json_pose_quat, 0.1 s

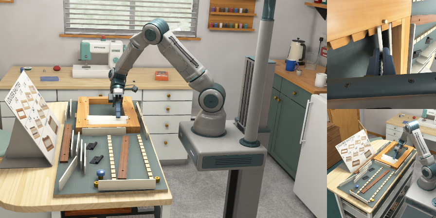R 461 -161 55, 3 71 -70, 2 70 71, 4. Base. Camera 624 1550 708, -21 -92 -33, -98 20 6
{"arm": {"position": [0.461, -0.161, 0.055], "rotation": [0.012, 0.014, 0.923, 0.384], "gripper": 0.004}, "base": [0.000, 0.000, 0.000]}

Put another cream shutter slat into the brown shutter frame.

{"arm": {"position": [0.461, -0.153, 0.047], "rotation": [0.007, 0.012, 0.923, 0.383], "gripper": 0.000}}
